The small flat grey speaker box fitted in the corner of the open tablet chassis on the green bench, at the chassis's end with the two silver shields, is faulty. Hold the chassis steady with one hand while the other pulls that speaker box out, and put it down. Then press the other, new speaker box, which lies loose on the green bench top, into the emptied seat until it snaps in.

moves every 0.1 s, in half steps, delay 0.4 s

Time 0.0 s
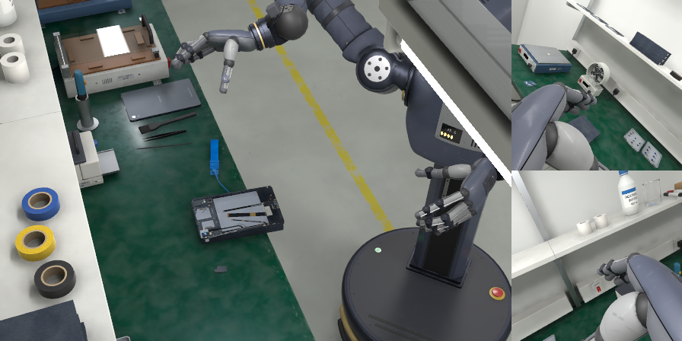C546 R469752564448551431415478548096t515488623i521606624m504606625r487607622l472604602e523747664 L574762487408537512515505599096t515512623i521394624m504394625r487393622l472396602e665808480

hold
Lt507496501i500497499m500499500
Lt537474501i501491496m500491499r500496499
Lt558443487i503475486m500478495r499487495l497496497
Lt550418467i505470479m500461483r497472485l494491493
Lt510412453i505472478m500465479r496469480l490484486
Lt485439464i503484485r496479484l491484485
Lm501491491r498489489l494489489
Lt488490495i500497496r499496495l497495494
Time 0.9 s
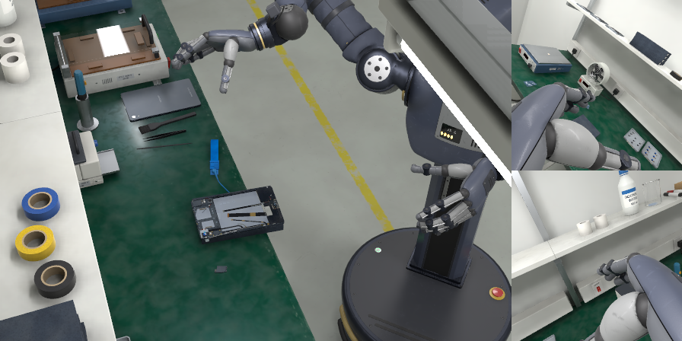C546 R469752564448551431415478548096t515488623i521606624m504606625r487607622l472604602e523747664 L574762487408537512515505599073t575460612i524373613m504370620r486378616l470394601e665808480

Lt492496499l498497496
Rm500498500 Ll499497496
Ri498500500m500481499r500489501l500498501 Lt497498500i500500499l499497497
Ri496500500m500456485r500458494l502476507 Lt500499499
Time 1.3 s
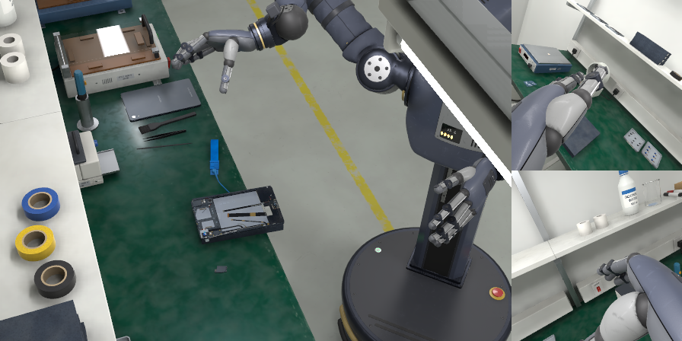C546 R469752564448551431415478548096t515488623i521606624m504606625r487607622l472604602e523747664 L574762487408537512515505599032t561400576i527357598m504347603r483356599l461379588e665808480

Ri495500500m502445462r502437467l506446496 Li500499499l500498498
Rm502459456r503449447l507439468 Lt500499499i500499499l500500499
Ri498500500m502482469r502477457l505461455 Lt501500499i501496495l500501501
Rl501489465
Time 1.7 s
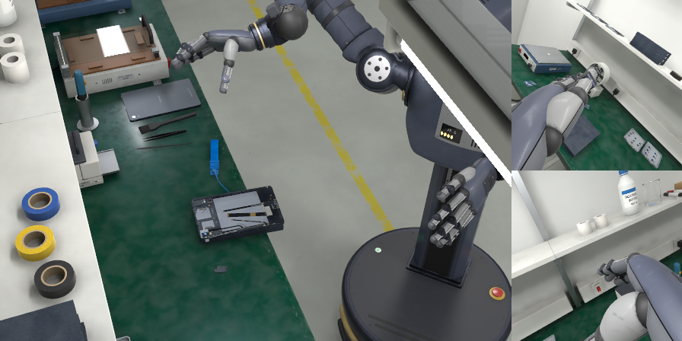C546 R469752564448551431415478548096t515488623i520606624m504594625r487599622l472602603e523747664 L574762487408537512515505599028t556397576i526360601m505347602r483355597l460377585e665808480

Rm500499494r500500496l500500486
Rm500500495r500500498l501500497 Lt499500500l500501500
R500504500r500500498l501500498 L500504500
R500516500r500500498e500516500 L500516500l500498497e500516500
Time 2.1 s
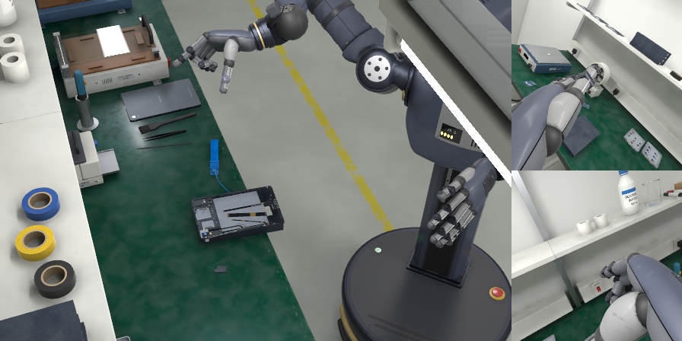C546 R469752564448551431415478548071t515488623i516605624m506543579r490539571l479538566e523747664 L574762487408537512515505599028t557396574i527359600m505347602r483355597l460379587e665808480

R500532500r500500498e500534500 L500532500e500532500
R500544500r500500498l500500499e500544500 L500544500l499496495e500544500
R500552500l500500499e498546500 L500552500e504552501
R500548500e498544500 L500548500e502548502
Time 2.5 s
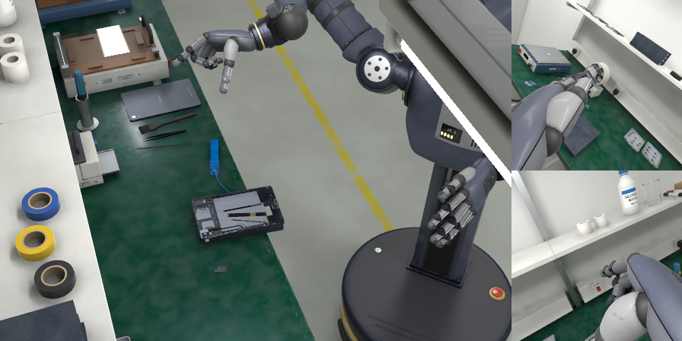C546 R469754564448551431415478548072t515488623i515605624m506543574r490539569l479538562e523749664 L574763487408537512515505599028t556396574i527359600m505347602r483355597l461381590e665810480

R502540500r500501499l500501499e500540500 L500540500e500542500
R502540500e500540500 L500540500e500540500
R500542500e500540500 L500542500e502540500
R500538500e500540500 L500540500e500540500
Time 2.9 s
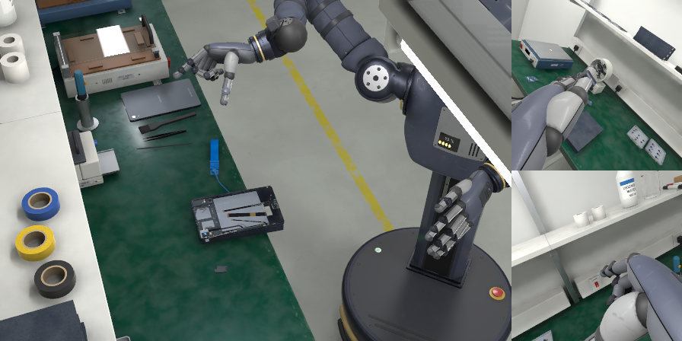C546 R469763564448551432415478548072t515488623i515605624m506543574r490539567l479538561e523758664 L574773487408537512515505599028t556396574i527359600m505347602r483355597l461380589e666820481

R500538500e500540500 L502538500e498540500
R500534500e502538500 L502534500e498536498
R500524500e502534498 L500524500e495526497
hold
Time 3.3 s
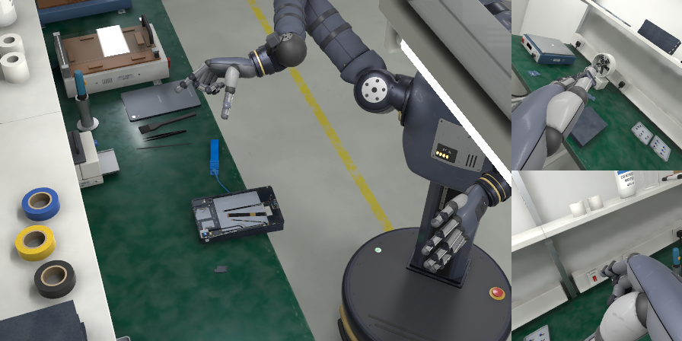C546 R469772564448551431415478548072t515488623i515605624m506543574r490540566l479539560e523767664 L573782487408537512515505599028t556396574i527359600m505347602r483355597l460380588e666829481

L500500502
hold
hold
hold
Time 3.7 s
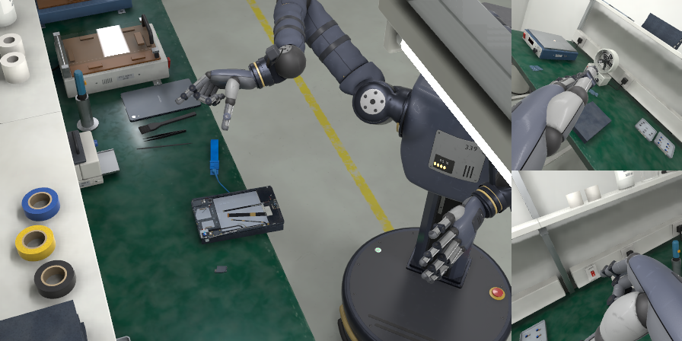C546 R469778564448551431415478548072t515488623i515605624m506543574r490540566l479539560e523774664 L573788487408537512515505599028t556396574i527359600m505347602r483355597l460380588e665834480

R500506500507496505500t500505501i500496501 L489508506494506499500
R500510500514492510500t500512501i500489501 L476516516488512498500
R498512498520490513500t500512501i500488501 L464526526481518495500
R498516498527486516500t500511499i500487495 L457532533477522493500
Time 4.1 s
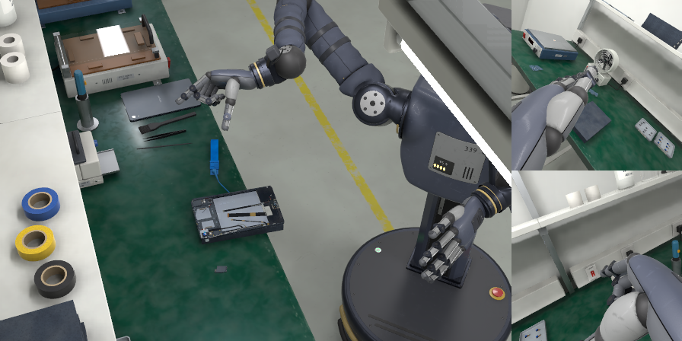C546 R469778564448551431415478548072t515488623i515605624m506543574r490540566l479539560e523774664 L574788487408537512515505599028t556396574i527359600m505347602r483355597l460379588e665834480

R497518496529484518500t500510493i500487487 L453534534475524494500
R497518496527482518500t500513485i500487483 L453532534473524496500
R498520498527482518500t501511484i501489488e518498513 L453532536473524496500
R498520498527482518500t501511489i501490495e520494513 L453534536475524494500
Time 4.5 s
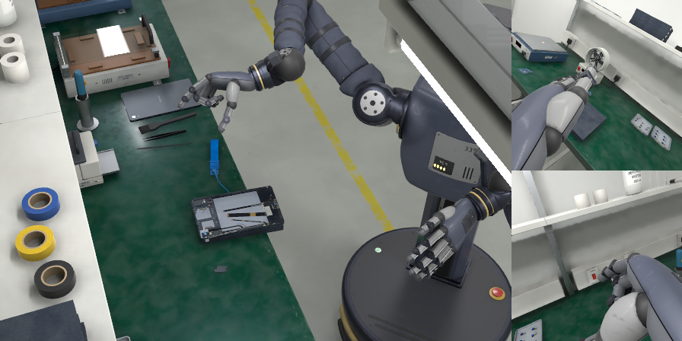C546 R469781564448555435414466539054t515500624i516593625m506543574r490540566l479539560e525774665 L568792491411542517525515596028t556396574i527359600m505347602r483355597l460379588e664837481

R498520498527480518500t501512495i501490499 L453534536475524494500
R498522498527478516500i501492500 L453534536475524496500
R498524498526478514500t501510499i501495500 L451534536475524496500e482496503
R496524499526478514500t500503500i500499500 L451534538475524494500l500501501
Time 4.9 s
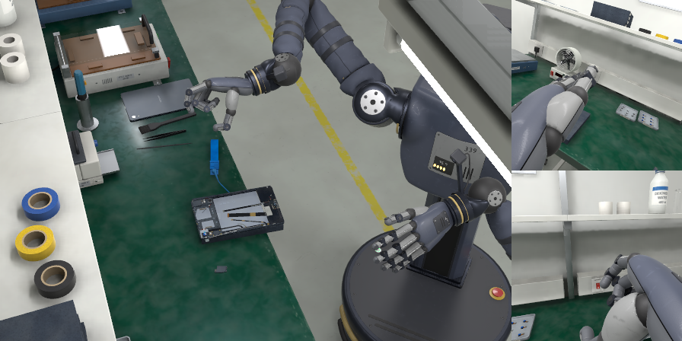C546 R468785564449562441417448518030t516515609i516576608m506543574r490540566l479539560e528773668 L557800499416549524543532585028t556396574i527359600m505347602r483355597l460379588e661840482

R496524499526478514500t500499499i501495498m500500499r500500498l500500499 L453534538477524493500l500498497
R498524498526476514500t500497500i500497500m500500501r500500499l501500500 L453534538477524493500
R498526498526476512500t500502500i500498500m500500501 L451536538475524494500
R496528499526476510500r500500501 L452536540475524494500
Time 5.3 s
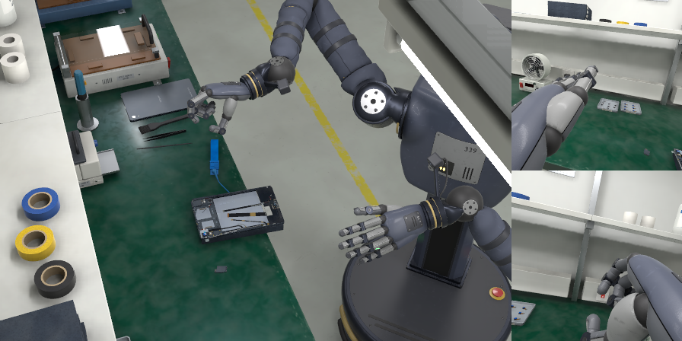C546 R467790563450568446422437493013t517527606i517567608m506543574r490540566l479539560e531773670 L547808507424558528559544568028t556396574i527359600m505347602r483355597l460379588e657839483

R495528497524474510500t500502499i500497499 L452536540475524494500
R495528497524474510500t501508497i502491496m500500498r500500498l500500498 L452536540477524493500
R496530499526474508500t500502499i500498499m500501500r500500499l500500499 L452538540477524493500
R498530498526474508500t500500501i499503501r500500501l500500501 L452540542477524493500e459468508
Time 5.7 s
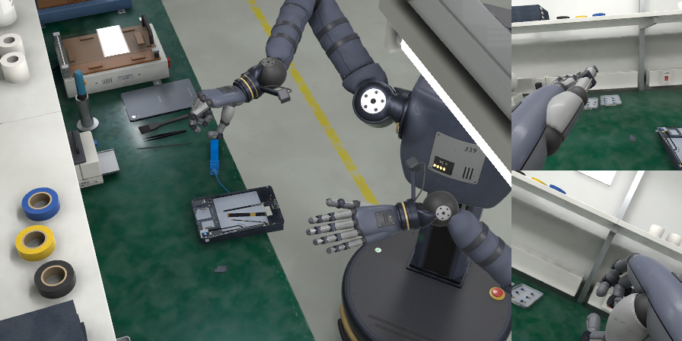C546 R467796563452573451433434467011t517527606i518564608m506543574r490540565l479539560e534771670 L536816516432567530572552546028t556396574i527359600m505347602r483355597l461379588e650837484

R497530496523472507500t500497502m500500501l500500501 L452540542476524492500e455464511
R496532499523472505500r500500501 L452540542476524492500e452468516
R494534499523472505500 L450544544476526492500e450470520
R495534497525472504500 L450546546476526492500e449456522
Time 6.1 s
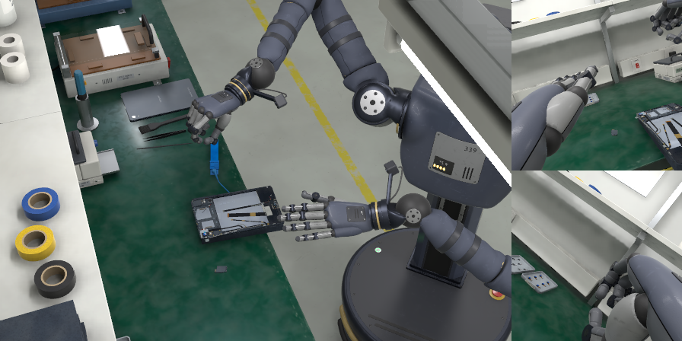C546 R466803563456579457446439442004t517532605i518560606m506543573r490540565l479539559e537764667 L526825525442576528581554522028t556396574i527359600m505347602r483355597l461379588e641831486

R495536497525470502500 L451548550476526492500e443432527
R495536497522470501500 L453554550476524492500e439436536
R496538499522472499500 L453562548478524489500
R496538499524472496500 L455568549480522489500
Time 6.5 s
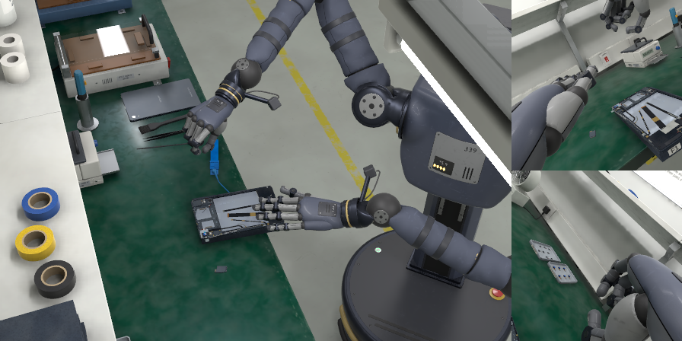C546 R465810562461584463463449422009t517530606i518564608m506543574r490540566l479539560e537755658 L516834534452584524586550496028t556396574i527359600m505347602r483355597l461379588e629823490

R495540497524470496500e467494457 L464568542485518492500
R495542495523470494500e459510470 L475564532491512493500
R495544497523472492500e457514468 L485554519495508495500l500501501
R495546497523472490500 L493544509l499498497e492532515
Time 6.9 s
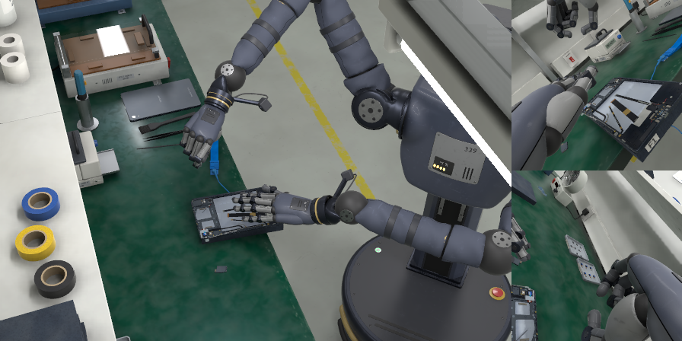C546 R464819562469590471482464408009t517530606i518564608m506543574r490540566l479539560e533750646 L505847545463591517587540472028t556396574i527359600m505347602r483355597l461379588e616816500

R495548495522472488500 L500524502e497524507
R495550495522474486500
R495550497520478485500
R495548497516484483500 L500500500
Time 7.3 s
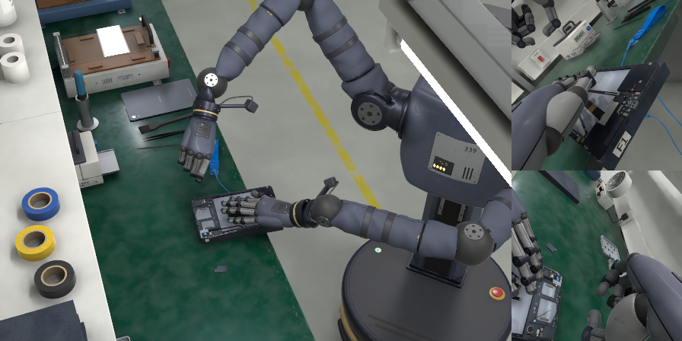C546 R464830562480597483505484401009t517530606i518564608m506543574r490540566l479539560e524752638 L501862551469594514586534462029t556396574i527359600m505347602r483355597l461381590e610823507

R496542499512490484500 Li500500499
R498532498510494486500
R500518498505498491500
Li500499499
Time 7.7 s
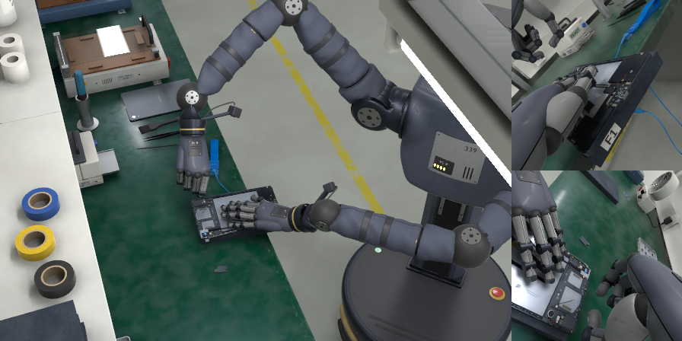C546 R463840561492599494519496402009t517530606i518564608m506543574r490540566l479539560e514756627 L501862551469594514586534462029t556396574i527359600m505347602r483355597l460379588e611824507

R502498500500500500500 Li500496495
hold
R500500500
R498506502 L500506500
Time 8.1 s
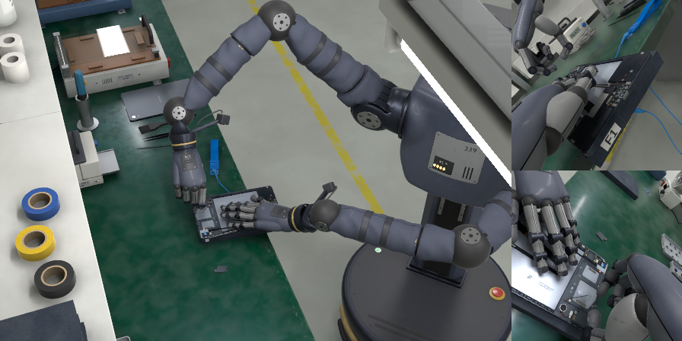C546 R463846561500600500523500403009t517530606i518564608m506543574r490540566l479539560e510759623 L501863551469594514586534462027t556396574i527361602m505347602r483355597l460379588e611824507

R497514505 L500514500
R497518505502500500500 L500518500
R497518505502500502500 L500522500i501497496
R496518503 L502526500498500498500
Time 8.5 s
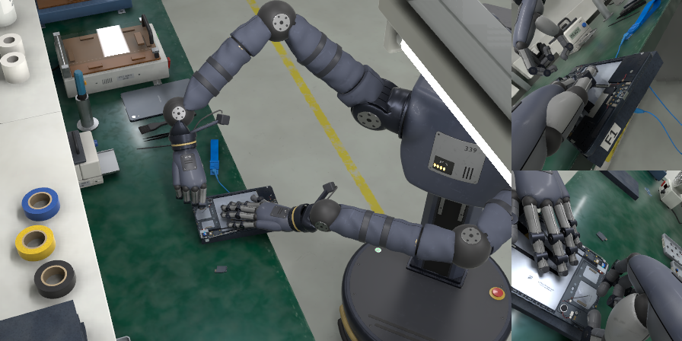C546 R463846561500600500523500403009t517530606i518564608m506543574r490540566l479539560e510760623 L501863551469594514586534462028t556396574i526360601m505347602r483355597l460379588e611824507

R495518505502500500500 L502530500i501499498m499501502l500499499
R493518505 L502534500i500503503m499502503l500499498
R494518503 L502538498i501501499m500503503r500501502l500499498
R494516503 L502538498i501504503m500502503l499499498
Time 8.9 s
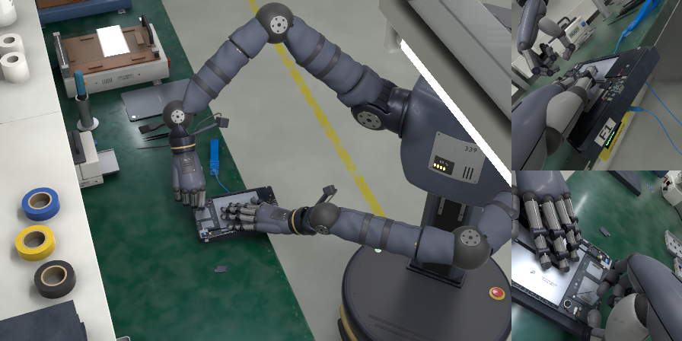C546 R462850562500600501523501403009t517530606i518564608m506543574r490540566l479539560e509761623 L501866551467593515585536462031t556396574i526356597m505345600r482355596l460379587e611827507

R496512501502500502500 L501540496t501500500i501502500m500503503r500503504
L501538496i501504503m500504505
R496504499 Lt499500501i502503501m500504505l499500499
Lt499500502i502504502m500506507r501504505l499500499
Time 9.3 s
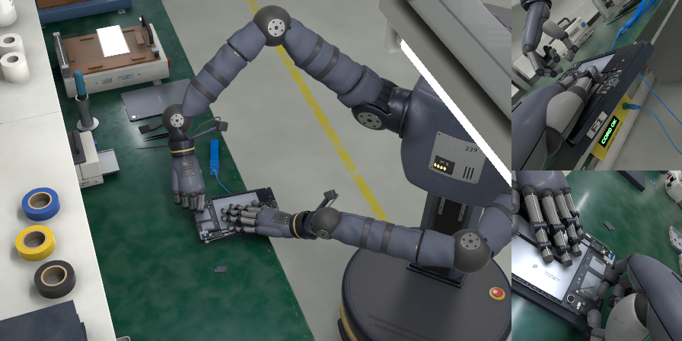C546 R461853564500600502523502403009t517530606i518564608m506543574r490540566l479539560e507763622 L500868552464592515584539462032t556396574i526354595m504343598r482353595l461377585e612830507

Li502503502l499500499
Li501503503m501507508r501505505l499500498
Lt500501502i501502504m501508509r501505505l499500498
Lt499501502m501509510r501505506l499499497
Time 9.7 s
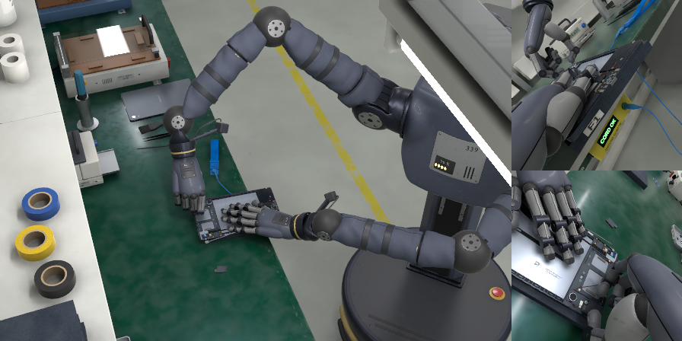C546 R461854564499600503523503403009t517530606i518564608m506543574r490540566l479539560e507763622 L500869552464592515584539462031t556396573i527355593m504343598r482353595l460376584e612830507

R493504497 Lt499501503i501503505m501510510r501505506l499499496
R493506497 Li500503505m501510511r501506506l499498495
R493506497 Lt498501502i500504505r501506506l499498495
Lt500501502m501509510r501506507l499497494
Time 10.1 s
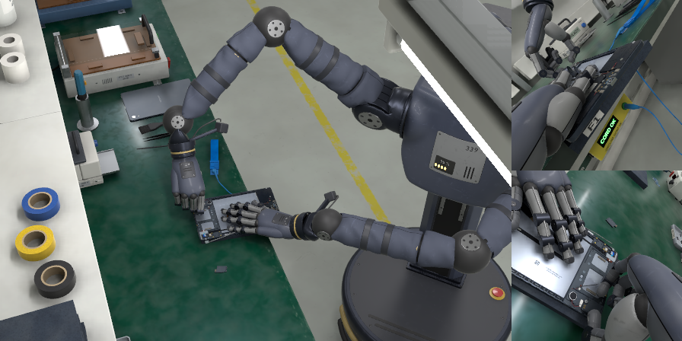C546 R461854564499600503523503403009t517530606i518564608m506543574r490540566l479539560e507763622 L500869552464592515584539462031t557396574i527355593m504344598r482353595l460376584e612830507

Lt499501502i500503504m501510511r501506506l499497494
Lm501511512r501506507l500498497
R496500501 L503534495i499503504m501512512r501507508l501500500
R496500503 L501532496i499505506m501512513r501506507l501501501
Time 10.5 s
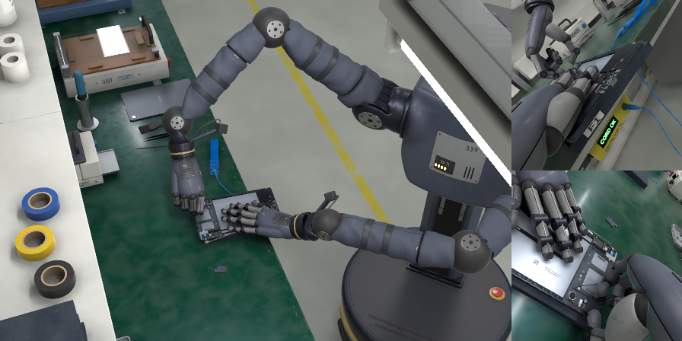C546 R461854563499600503523503403009t517530606i518564608m506543574r490540566l479539560e507764622 L500868552464592516584539463031t555396574i528355594m505344599r482354595l459375582e612830507

R498498502 L501530496m500513513r501507508
R498498502 L503528495i499505506m500513513r501508508l500501501
R496500503 L503526495i499505506m500514514r501508508
L503524495i499505506
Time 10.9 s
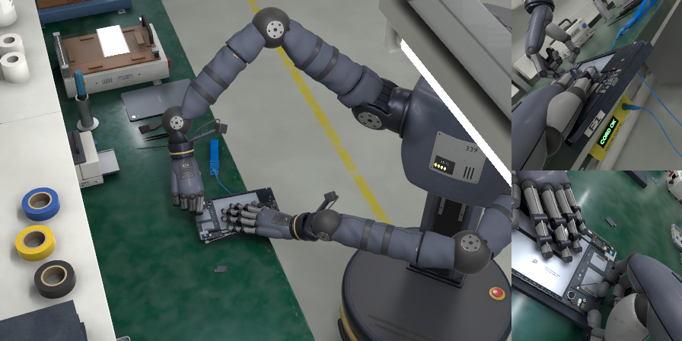C546 R461854564499600503523503403009t517530606i518564608m506543574r490540566l479539560e507764622 L500868552464592516584540463031t555396575i528355595m505345599r483354596l460376584e612830507

R498502500 Li498505506r501507508
Lt499500500r501508508
Lt500499499i499505505m501513513r501507508
Lt500499499i499504504
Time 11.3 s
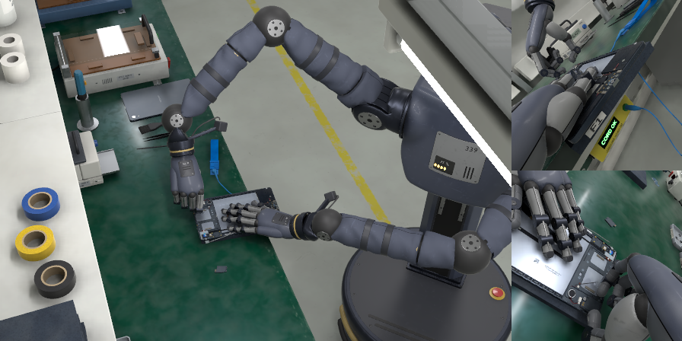C546 R461853565499600503523503403009t517530606i518564608m506543574r490540566l479539560e507763622 L500868552464592516584540462031t555397576i527356596m504346601r482355597l460378586e612830507

Li499504504m501514513
Li499505505r501507507l499499497
Lt502500500r501506506l499498496
R498502500 Lt501500500m501514513l499498495
Li498505505l499497494
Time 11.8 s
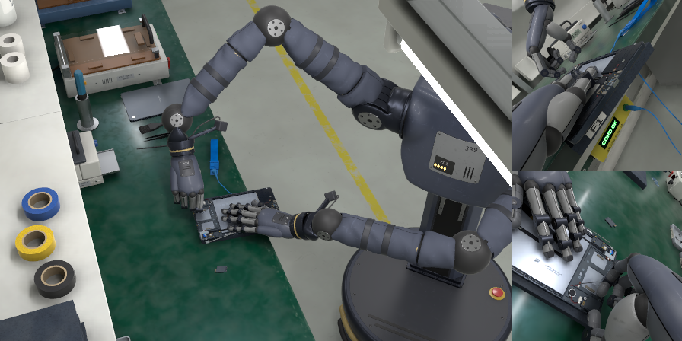C546 R461853565499600503523503403009t517530606i518564608m506543574r490540566l479539560e507763623 L500868552463592515584540462030t556396575i527356596m504346601r482355598l460378587e612830507

Lt498499500m501514514l499497494
Li498505506l500498497
Lt501500500i498506506
R498502498 Li499505506r502506506
